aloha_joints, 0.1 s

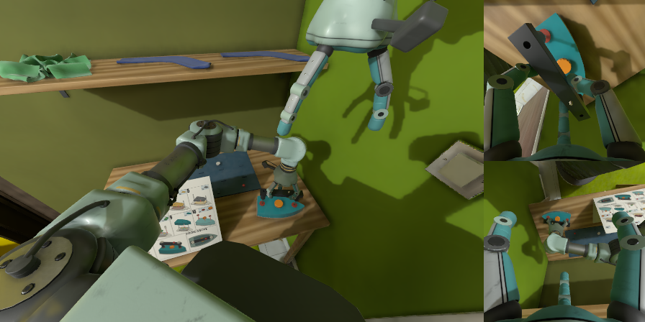R joints 160 -2 -132 83 -43 98 108, 383 24 587, 0 0 -100, 0 100 0, 142, tips 0 -82 147, 71 41 147, -71 41 147. L joints 80 16 -97 81 110 -95 -64, 535 56 139, 0 1 -100, 93 37 1, 55, tips 0 12 148, 40 -25 147, -41 -25 147. Torso joints 432. Base. Camera 101 35 716, 65 30 -70, 42 -91 0
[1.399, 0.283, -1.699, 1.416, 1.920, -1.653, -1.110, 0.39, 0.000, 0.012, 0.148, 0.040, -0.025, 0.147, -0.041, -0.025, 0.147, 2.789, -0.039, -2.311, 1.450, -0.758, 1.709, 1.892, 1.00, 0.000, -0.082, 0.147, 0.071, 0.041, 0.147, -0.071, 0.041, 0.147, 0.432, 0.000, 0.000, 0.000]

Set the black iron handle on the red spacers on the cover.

[1.388, 0.280, -1.700, 1.405, 1.909, -1.647, -1.116, 0.28, 0.000, -0.004, 0.141, 0.035, -0.012, 0.146, -0.035, -0.012, 0.146, 2.789, -0.039, -2.311, 1.450, -0.758, 1.709, 1.892, 1.00, 0.000, -0.082, 0.147, 0.071, 0.041, 0.147, -0.071, 0.041, 0.147, 0.432, 0.000, 0.000, 0.000]
